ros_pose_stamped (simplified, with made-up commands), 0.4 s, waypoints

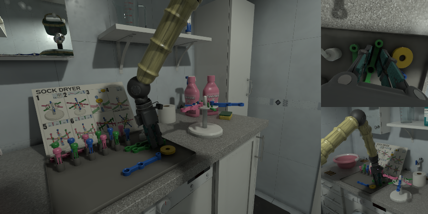R 794 -169 30, -6 -22 -97, -95 30 -1, 25. Base. Camera 326 224 307, 71 -66 -22, -69 -72 -5
pose: {position: {x: 0.7935, y: -0.1692, z: 0.0304}, orientation: {x: 0.587, y: -0.802, z: 0.069, w: 0.089}}
gripper: {position: 0.0254}
base: {forward: 0.0000, left: 0.0000, turn_left: 0.000}

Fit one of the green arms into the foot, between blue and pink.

pose: {position: {x: 0.7938, y: -0.1695, z: 0.0285}, orientation: {x: 0.587, y: -0.802, z: 0.069, w: 0.089}}
gripper: {position: 0.0004}
base: {forward: 0.0001, left: 0.0000, turn_left: 0.000}
